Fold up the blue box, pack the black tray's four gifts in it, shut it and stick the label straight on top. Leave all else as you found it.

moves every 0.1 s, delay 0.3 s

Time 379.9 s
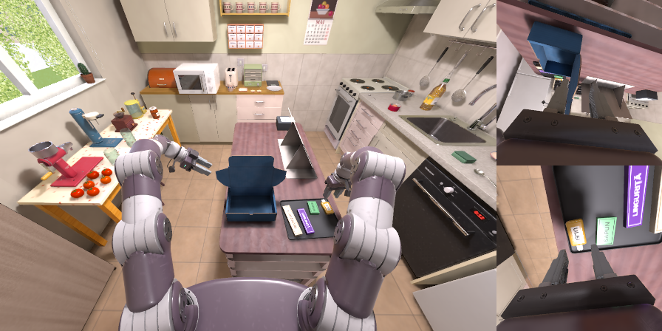C544 R604667369501600501401501490044e578571316 L459640388573568506492500600040e434575323

R473496499499506500500
R468496499499507501500
R470496499499507501500
R477497499500506501500
R488501499
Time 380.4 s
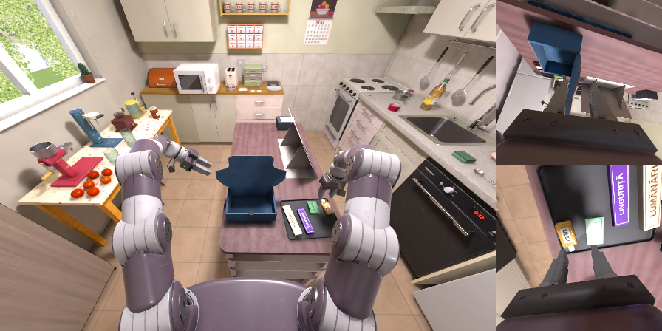C544 R596667369501600500400501496044e574569316 L459640388573568506492500600040e434575323

R496505499
R500504499
hold
hold
hold
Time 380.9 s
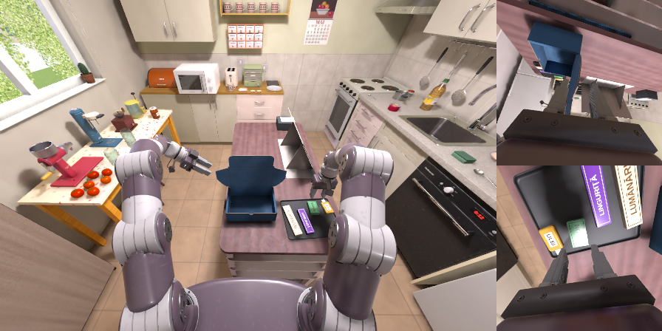C544 R588667369500600500400500503044e569567316 L459640388573568506492500600040e434575323

R508499498500498500500
R517498499500496500500
R526496499501494499500
R531495499501492499500
R529495499501493499500
R523497499501495499500
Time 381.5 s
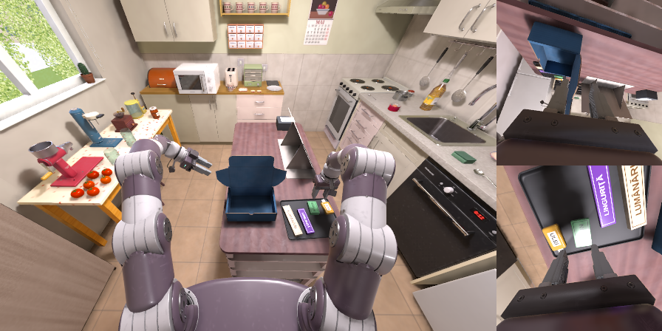C544 R592667369500600500400500500044e572568316 L459640388573568506492500600040e434575323

R512502499500497500500
R503505499
R500504499
hold
hold
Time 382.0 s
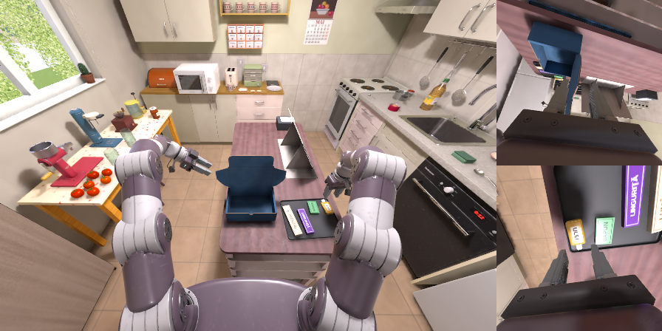C544 R604666369500600501401500489044e578570316 L459640388573568506492500600040e434575323

R491498499500502500500
R482497499500504500500
R474496498500506500500
R469495498499508500500
R471495499499507501500
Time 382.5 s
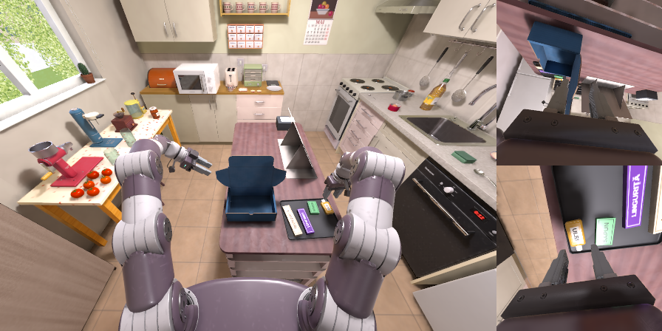C544 R603667369500600501400500490044e577571316 L459640388573568506492500600040e434575323

R477496499499505501500
R487501499
R496505499500501500500
R500505498
hold
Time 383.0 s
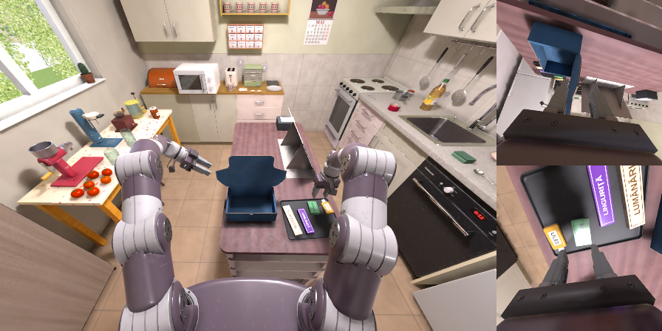C544 R589666369500600500400500502044e570567316 L459640388573568506492500600040e434575323

hold
hold
R508498500500498500500
R517497500501496500500
R526496499501494500500
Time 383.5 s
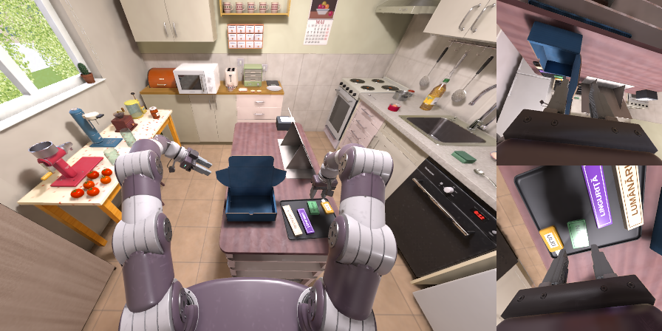C544 R588667369500600500400500502044e569567316 L459640388573568506492500600040e434575323

R530495499501493500500
R528496499501493499500
R522497499501494499500
R512502499
R504505499
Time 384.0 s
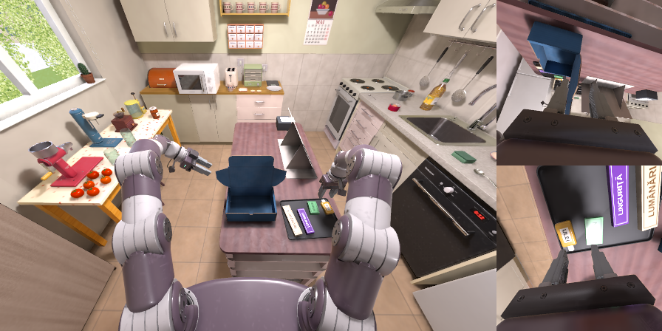C544 R599666369500600501400500493044e574569316 L459640388573568506492500600040e434575323

R500504499
hold
hold
hold
R492498499500502500500
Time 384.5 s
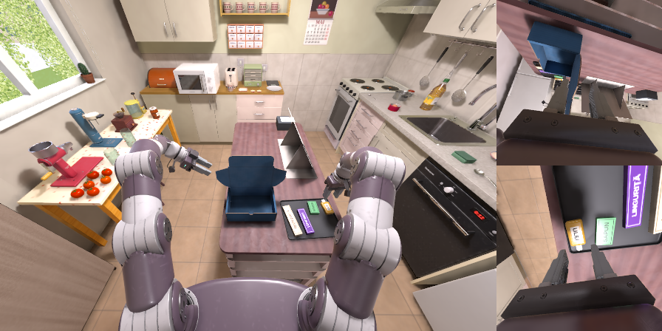C544 R604667369501600501401501489044e578571316 L459640388573568506492500600040e434575323

R483497499500504500500
R474495499499506500500
R469494499499508501500
R471495499499507501500
R478497499499505501500
R488502499500503501500
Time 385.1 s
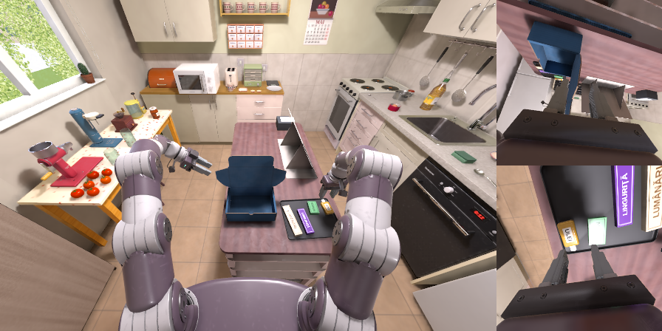C544 R597667369501600501400501495044e574569316 L459640388573568506492500600040e434575323

R496506499
R500505498500500500500
R500501499
hold
hold
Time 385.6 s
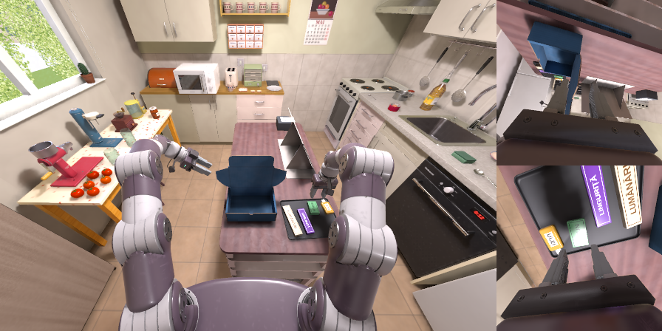C544 R588667369500600500400500503044e570567316 L459640388573568506492500600040e434575323

R508498499500498500500
R518497499501496500500
R527496499501494500500
R531496499501493499500
R529496499501493499500
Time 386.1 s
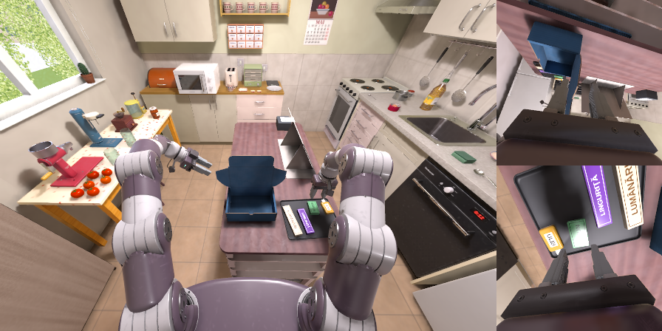C544 R589667369500600500400500502044e570568316 L459640388573568506492500600040e434575323

R522496499501494499500
R512501499
R504505499
R500504499
R499501499500500500500
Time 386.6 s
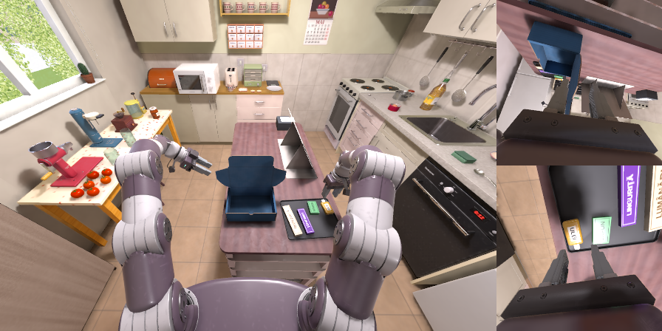C544 R603666369500600501401500490044e577570315 L459640388573568506492500600040e434575323

hold
R500499499
R499499499
R492498499500502500500
R483497499500504500500
R473495498499506500500
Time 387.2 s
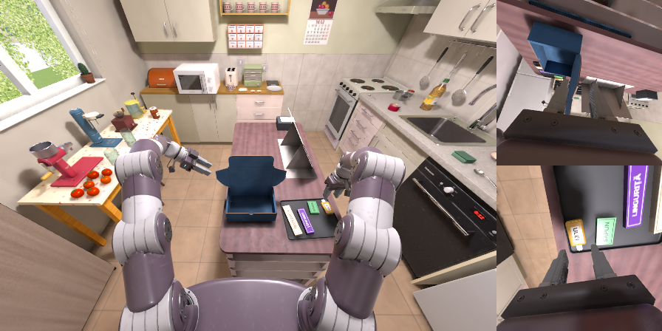C544 R604667369501600501401501489044e578571316 L459640388573568506492500600040e434575323

R468495498499507501500
R470496499499507501500
R477497499499506501500
R487501498
R496505498
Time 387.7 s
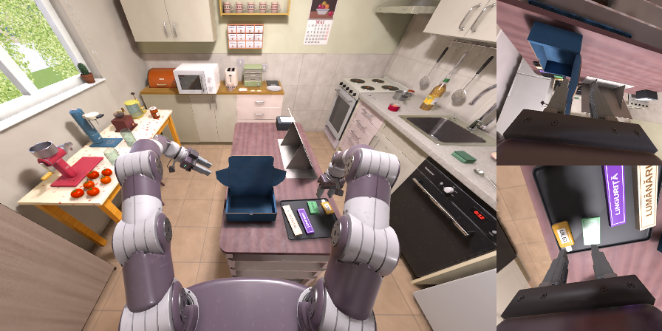C544 R594666369501600500400501497044e572568316 L459640388573568506492500600040e434575323

R500505499
hold
hold
hold
R508498499501498500500
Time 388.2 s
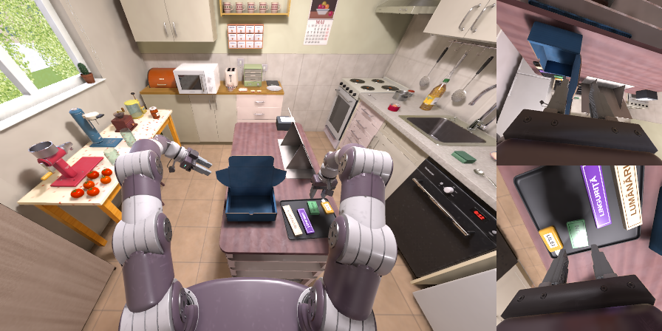C544 R588667369500600499400500503044e569568316 L459640388573568506492500600040e434575323

R517497499501496499500
R527496499501494499500
R531495499501493500500
R529495499501493500500
R523497499500494499500
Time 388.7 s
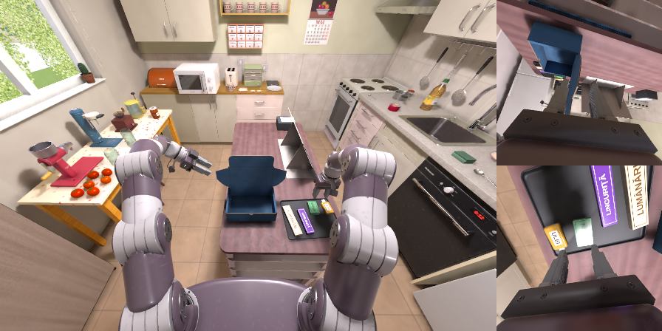C544 R593667369500600500400500498044e571568316 L459640388573568506492500600040e434575323

R513501499500497499500
R503505500
R499504499
hold
hold
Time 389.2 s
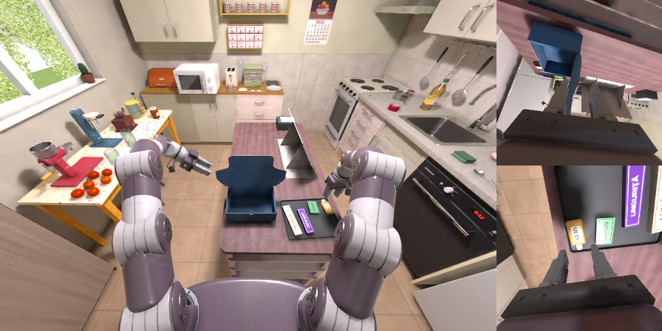C544 R604666369500600501401500489044e578570316 L459640388573568506492500600040e434575323

R500499499
R499499499
R492498499500502500500
R483497499500504500500
R474496499500506500500
R468496498499507501500
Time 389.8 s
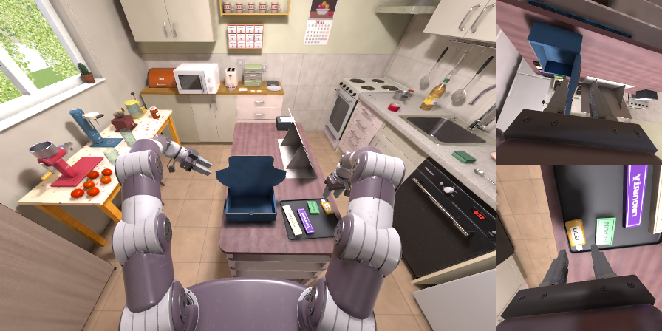C544 R604667369501600501401501490044e578571316 L459640388573568506492500600040e434575323

R471496498499507501500
R477497499499506501500
R488501499
R496506499
hold
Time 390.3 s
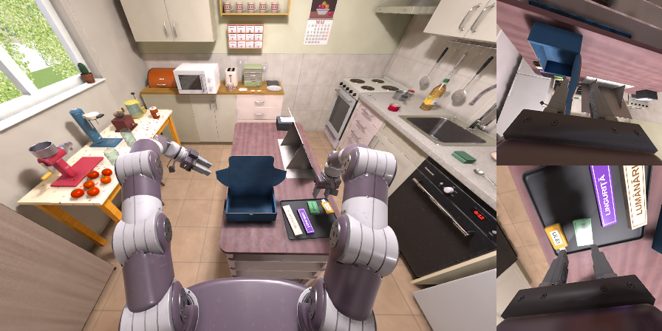C544 R590666369500600500400500501044e571567316 L459640388573568506492500600040e434575323

R500501499
hold
hold
R508498499500498500500
R518497499501496499500
R527496499501494499500
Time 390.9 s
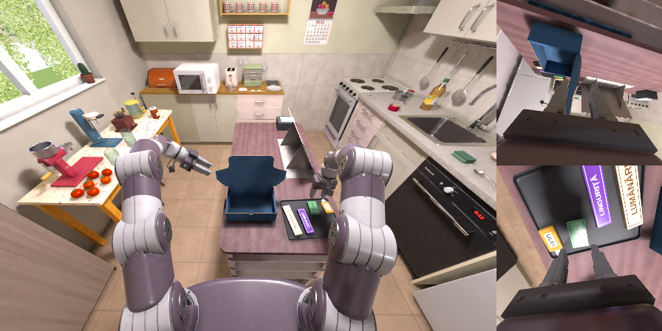C544 R588668369500600500400500503044e569568316 L459640388573568506492500600040e434575323

R531495499501492500500
R529496499501493500500
R522497499501495499500
R512501499
R504505499
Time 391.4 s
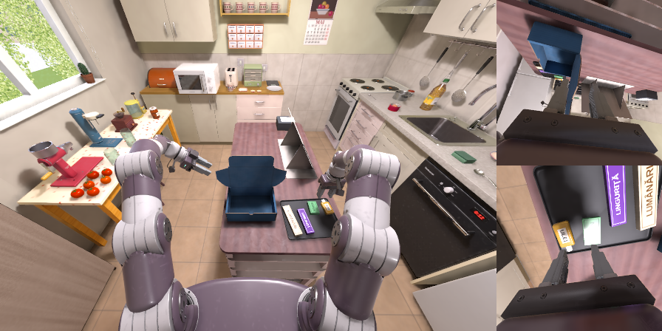C544 R598666369500600501400500494044e575569316 L459640388573568506492500600040e434575323

R500504499
hold
R499499499500499500500
hold
hold
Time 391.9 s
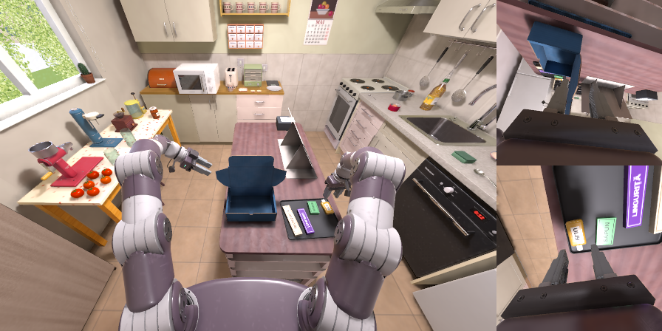C544 R604667369501600501401501489044e578571316 L459640388573568506492500600040e434575323

R492498498500502500500
R483497498500504500500
R473496499499506500500
R468496498499508501500
R470495499499507501500
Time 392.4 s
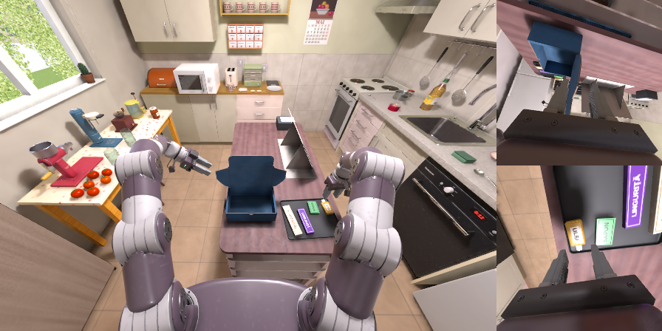C544 R603667369501600501401501490044e577571316 L459640388573568506492500600040e434575323

R477497498499505501500
R487502499
R496506499500501500500
R500504499
hold
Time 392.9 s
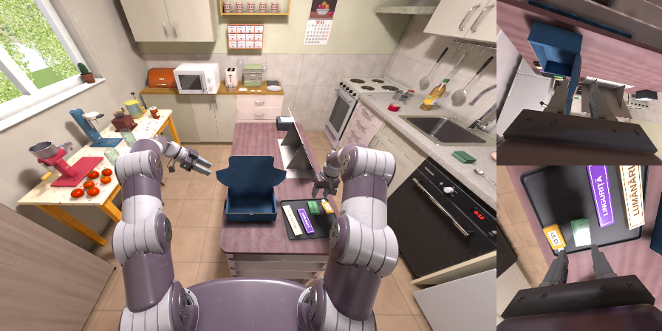C544 R589666369500600500400500501044e570567316 L459640388573568506492500600040e434575323

hold
R508498498501498500500
R517497499501496500500
R526496499501494500500
R531496498501493500500
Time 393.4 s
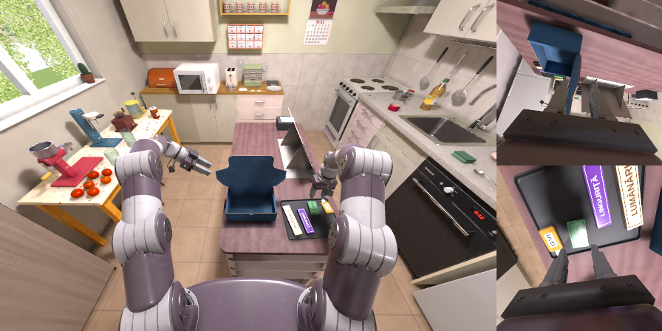C544 R588667369500600500400500502044e569568316 L459640388573568506492500600040e434575323

R530496499501494499500
R523497499501495499500
R512501499
R504505499
R500504499
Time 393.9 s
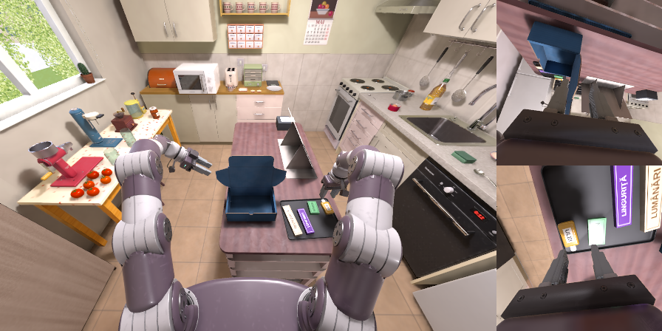C544 R601666368500600501400500492044e576569315 L459640388573568506492500600040e434575323

hold
hold
hold
R492498499500502500500
R483497499499504500500
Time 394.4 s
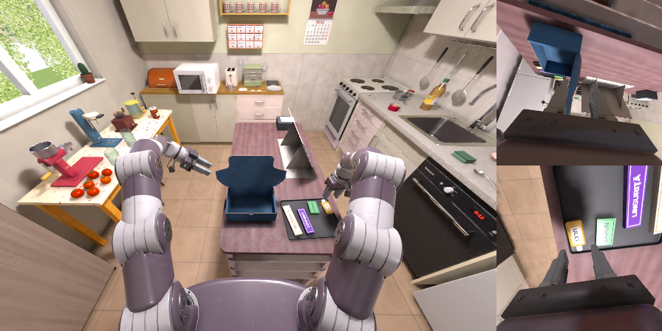C544 R604668368501600502401501490044e578571315 L459640388573568506492500600040e434575323

R473496500499506500500
R468495500499507501500
R471495500499507501500
R477497499499505501500
R487502499500503501500
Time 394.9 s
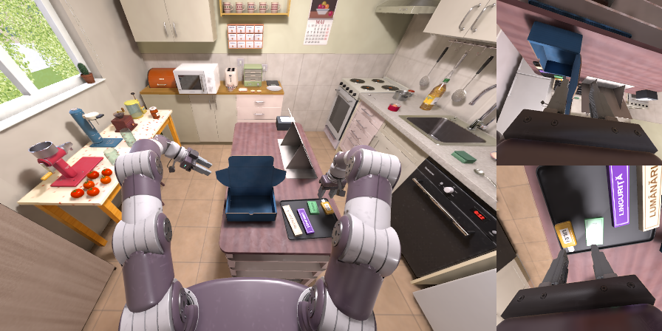C544 R596667369501600501400501496044e574569316 L459640388573568506492500600040e434575323

R496506499
R500504499500500500500
hold
R500499499
hold
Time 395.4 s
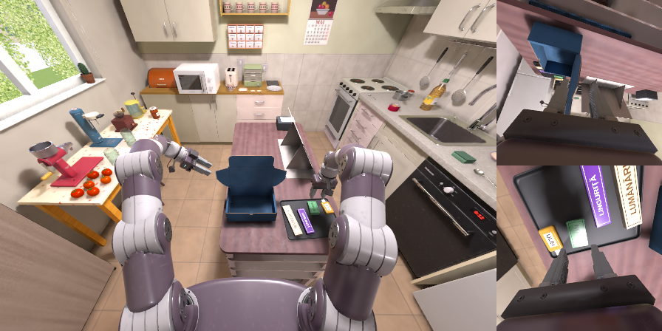C544 R588667369500600500400500503044e569568316 L459640388573568506492500600040e434575323

R501499499
R508498499500498500500
R517497498501496500500
R526496498501494500500
R532495499501492499500
R530496499501493499500
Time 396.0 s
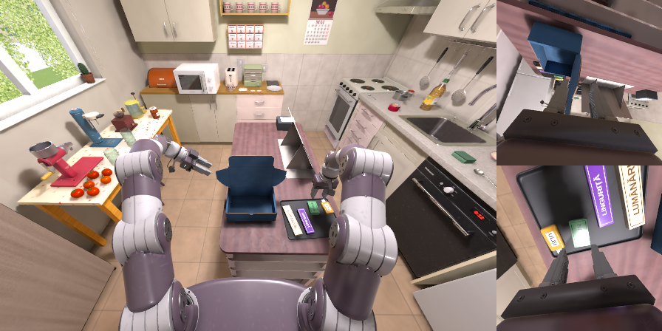C544 R590667369500600500400500501044e570568316 L459640388573568506492500600040e434575323

R523497499501495499500
R512501499501497499500
R503505499
R500505499
R500501499500500500500
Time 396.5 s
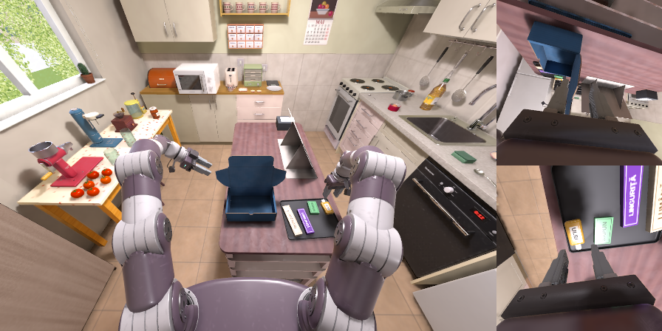C544 R604666369501600501401501490044e577570315 L459640388573568506492500600040e434575323

hold
hold
R491498499500502500500
R482497499499504500500
R473496499499506500500
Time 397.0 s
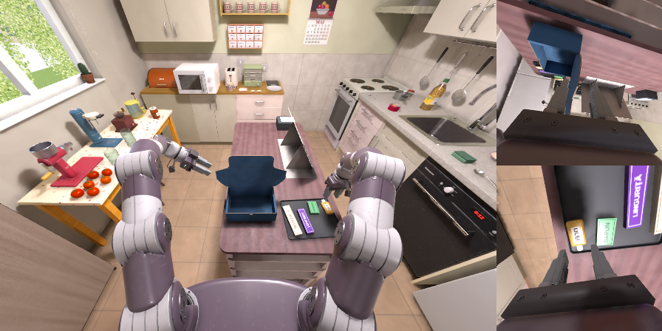C544 R604668369501600501401501489044e578571316 L459640388573568506492500600040e434575323

R468495499499508501500
R470495499499507501500
R477497499500506501500
R487502498
R496505499
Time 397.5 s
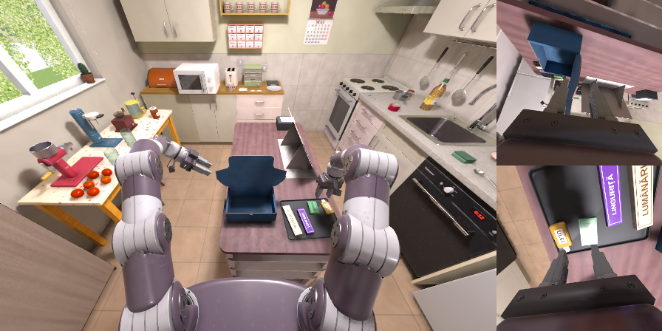C544 R593666369500600500400500499044e572568316 L459640388573568506492500600040e434575323

R500504499
hold
hold
hold
R508498499500498500500
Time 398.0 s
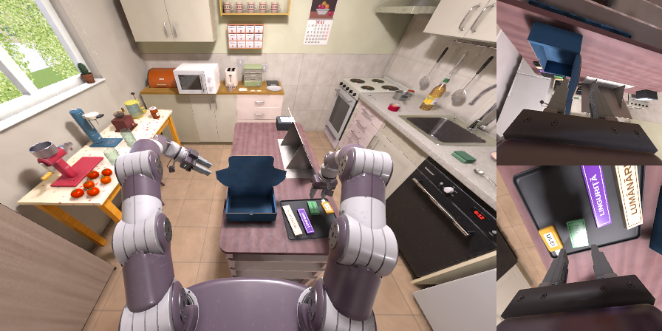C544 R588667369500600500400500503044e569568316 L459640388573568506492500600040e434575323

R517497499500496499500
R526496498501494499500
R531495499501492500500
R529496499501493500500
R522497498501494499500
R512501499
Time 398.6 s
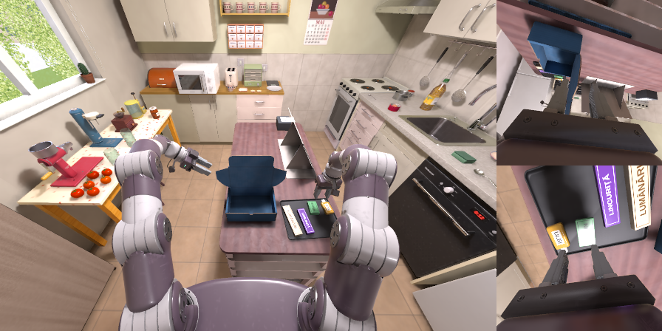C544 R594667369500600500400500497044e573568316 L459640388573568506492500600040e434575323

R504505499
R500504499
hold
hold
hold
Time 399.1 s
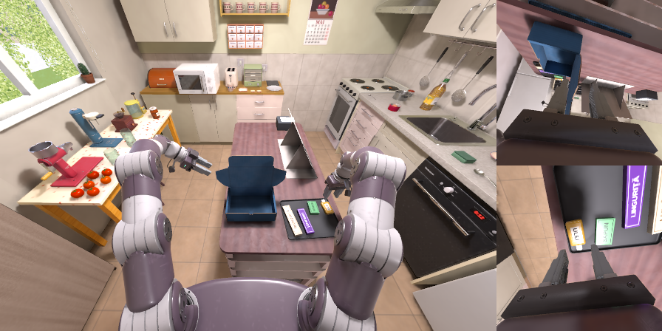C544 R604667368501600501401501489044e578571316 L459640388573568506492500600040e434575323

R492499499500502500500
R483498499499504500500
R473496499499506501500
R468494500499508501500
R471495499499507501500
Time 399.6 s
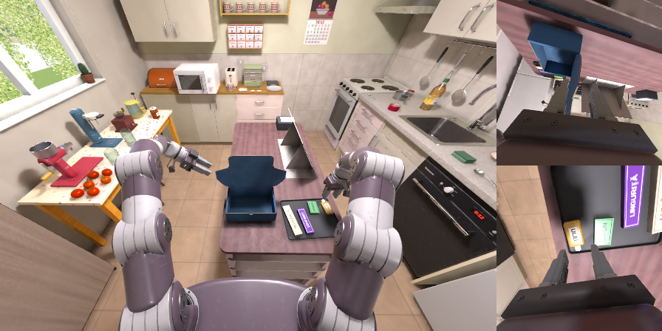C544 R602667368501600501400501491044e577571316 L459640388573568506492500600040e434575323

R478497499500505500500
R488502499500503500500
R496505500
R500505499
hold
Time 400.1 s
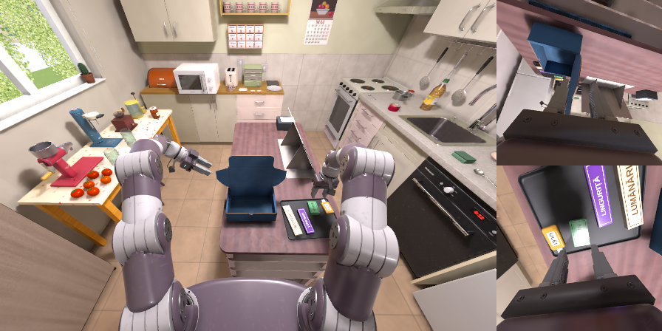C544 R588666369501600500400501502044e570567316 L459640388573568506492500600040e434575323

hold
hold
R508498499500498500500
R517496499501496500500
R526495498501494500500
R531495498501492500500
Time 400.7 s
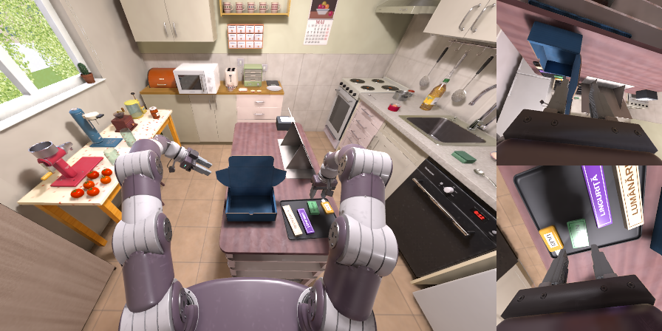C544 R588668369500600500400500503044e569568316 L459640388573568506492500600040e434575323

R529496499501493499500
R522497498501495499500
R512501499
R504505499
R500504499
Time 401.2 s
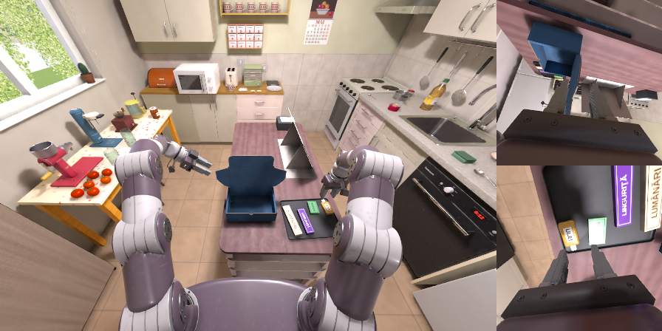C544 R601666369500600501400500492044e576569315 L459640388573568506492500600040e434575323

hold
R499499499500499500500
hold
R500499499500500500500
R499499499
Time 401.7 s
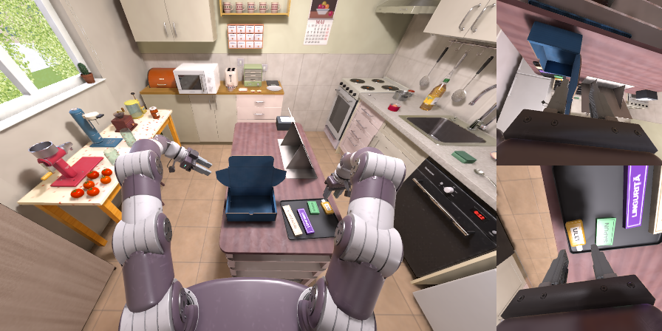C544 R604667368501600502401501489044e578571315 L459640388573568506492500600040e434575323

R492498499500502500500
R483497499499504500500
R473496498499506500500
R468495499499507500500
R471496499499506501500
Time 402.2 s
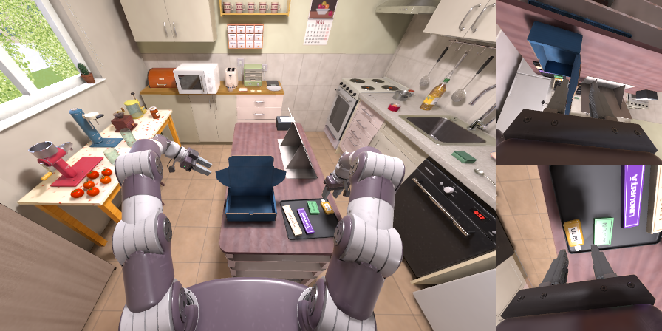C544 R602667369501600501400501491044e577571315 L459640388573568506492500600040e434575323

R477497499500505501500
R487502499500503501500
R496505499
R500504499
R501501499
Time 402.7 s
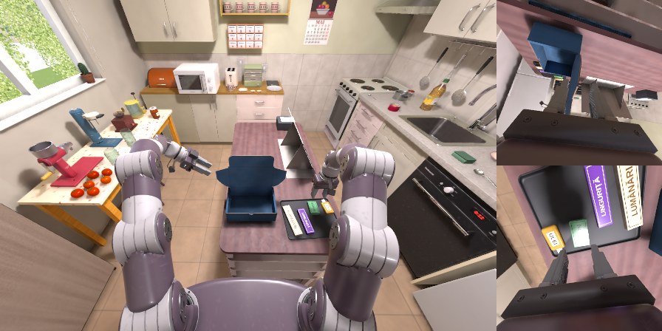C544 R588666369500600500400500501044e570567315 L459640388573568506492500600040e434575323

hold
hold
R508498499500498500500
R517497499501496500500
R527496499501495499500
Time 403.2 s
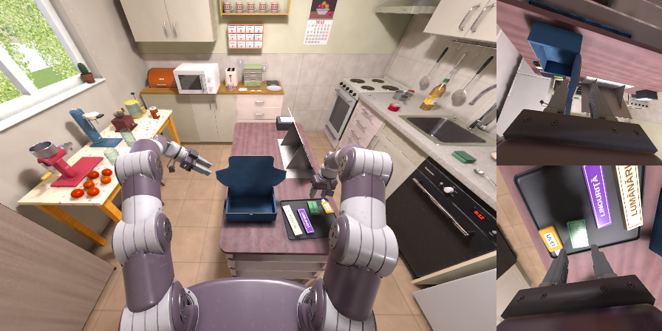C544 R588668369500600500400500502044e569568316 L459640388573568506492500600040e434575323

R532495499501493499500
R529495500501493499500
R522497500501495499500
R512502499
R504505499
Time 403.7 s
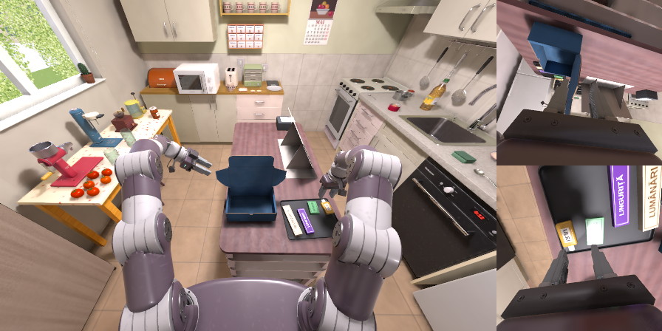C544 R600666369500600501400500492044e574569315 L459640388573568506492500600040e434575323

R500504499500500500500
hold
hold
hold
R492498499500502500500
